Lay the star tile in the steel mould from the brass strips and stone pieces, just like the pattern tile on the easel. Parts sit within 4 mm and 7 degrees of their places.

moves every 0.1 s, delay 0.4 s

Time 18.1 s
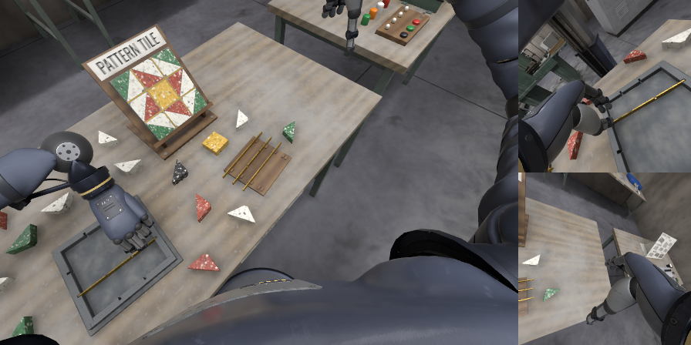C561 R541568373500600500475500597096t515488623i521606624m504606625r487607622l472604602e607561313 L435630282503600491434509575013t515467625i524440626m506439626r490460566l478461559e370567247

L540499538502496500500
L540501538502496500500e534502536
L541502538502496501500
L541503538502496501500
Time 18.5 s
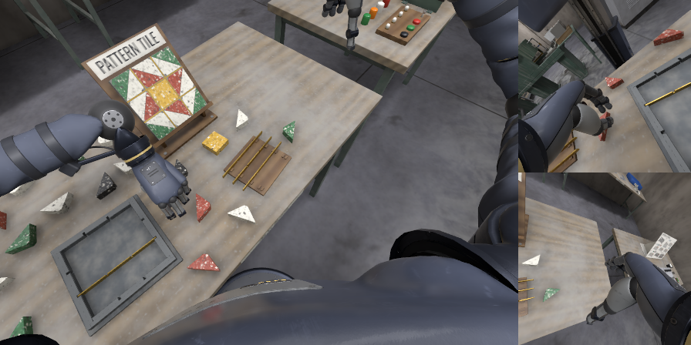C561 R541568373500600500475500597096t515488623i521606624m504606625r487607622l472604602e607560314 L455628301503600493429507570013t515467625i524440626m506439626r490460566l478461559e384572271

L541504538503496500500
L540506538503496500500
L539508538502496501500
L536510534502495501500e546499519
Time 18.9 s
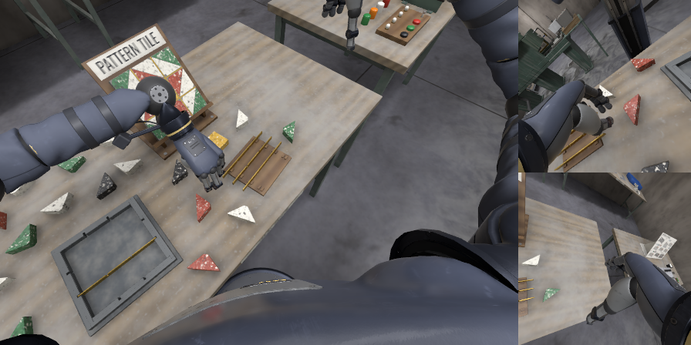C561 R541568373500600500475500597096t515488623i521606624m504606625r487607622l472604602e607560313 L471628316502600495425505566013t515467625i524440626m506439626r490460566l478461559e396573283

L531513529502495501500e540498513
L520514520503496501500
L511513512503497500500
L504508505502498500500
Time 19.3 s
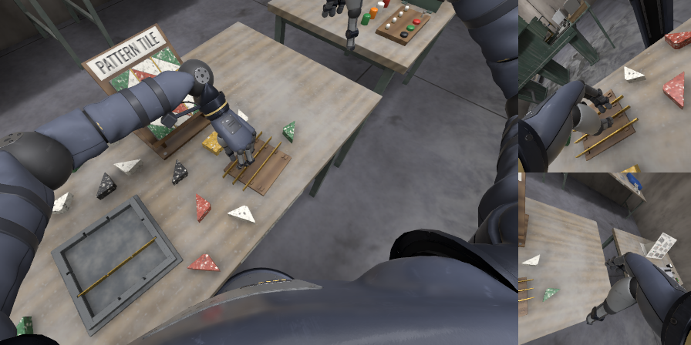C561 R541568373500600500475500597096t515488623i521606624m504606625r487607622l472604602e607560313 L490632335501600497420502560013t515468625i524440626m506439626r490460566l478461559e421574296

hold
L499501500
hold
L500501500
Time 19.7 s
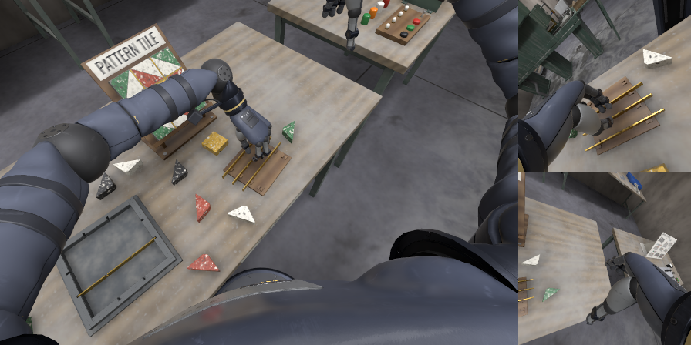C561 R541568373500600500475500597096t515488623i521606624m504606625r487607622l472604602e607560313 L496637341500600499418500557013t515467625i524440626m506439626r490460566l478461559e429575298

L500505500
L500509499
L500511499
L500511500
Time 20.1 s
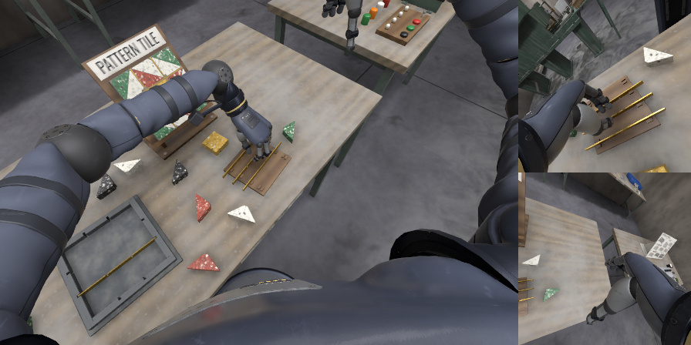C561 R541568373500600500475500597096t515488623i521606624m504606625r487607622l472604602e607560313 L496637341500600500417500556013t515467625i524440626m506439626r490460566l478461559e430575298

L500508500
L500505500
hold
hold
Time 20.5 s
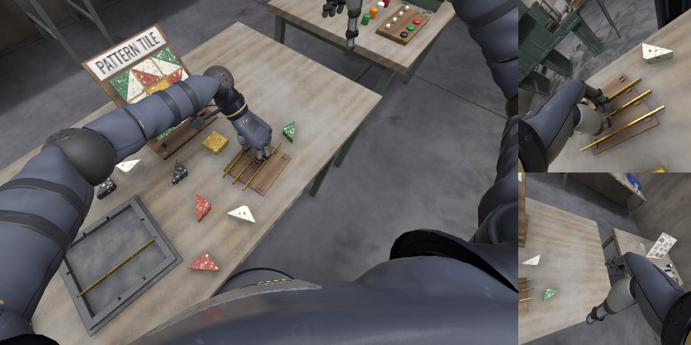C561 R541568373500600500475500597096t515488623i521606624m504606625r487607622l472604602e607560313 L496642341500600500417500556013t515467625i524440626m506439626r490460566l478461559e432577298

Lt500495500i499505500m500505500
L500500500t500494500i499506500m500506500
Lt500494500i500506500m500506500
Lt500495500i500506500m500506500
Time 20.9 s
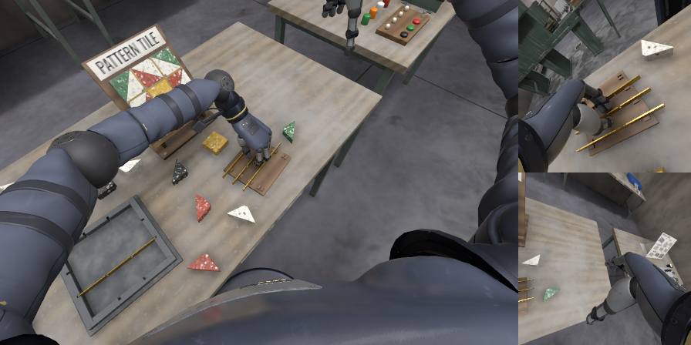C561 R541568373500600500475500597096t515488623i521606624m504606625r487607622l472604602e607560313 L496643341500600500417500557013t515467625i524440626m506439626r490460566l478461559e432578298

Lt500495500
Lt501496498i499503498m500502498
Lt501491496i499504497m499503497r500500497l500500498
Li499503498l501500497
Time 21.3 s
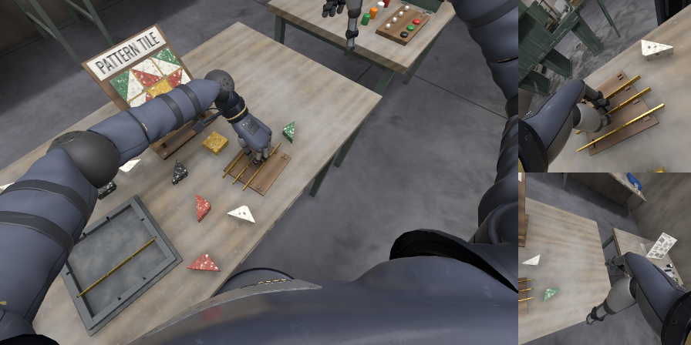C561 R541568373500600500475500597096t515488623i521606624m504606625r487607622l472604602e607560313 L496643341500600500417500556001t515462625i524446626m506446626r490460566l478461559e432578298

Lt501491498i499505499m500504499r500500497
L500498500t501492498r500500497l501499497
L500493499
L499486499r500500497l500500498
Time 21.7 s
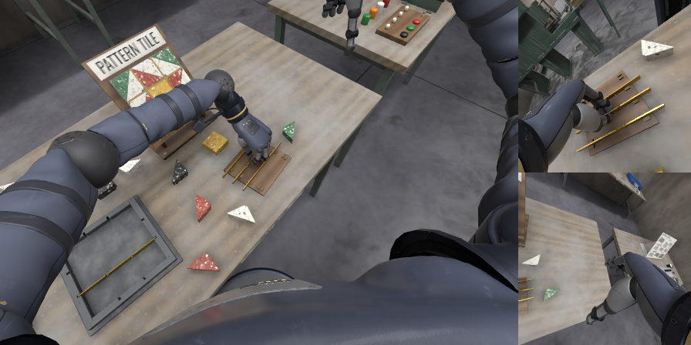C561 R541568373500600500475500597096t515488623i521606624m504606625r487607622l472604602e607560313 L496643341500600500417500556000t515461624i524447625m506446625r490460564l479461558e432578298

L492479495500501500500r500500497l500500498
L484474489499502500500
L473474481499503500500e461488493
L465477475500503500500r500499499l500499499e453489487
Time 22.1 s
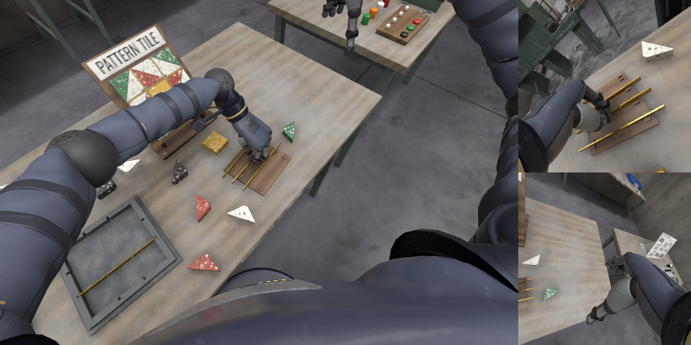C561 R541568373500600500475500597096t515488623i521606624m504606625r487607622l472604602e607560313 L496640341500600500417500556000t515461625i524447626m507446626r490460561l479460555e431577298

L459484471500503500500e451493481
L457488470e453495477
L457493469499503500500m499505497r500499499e456496474
L457496469499503500500e460498472
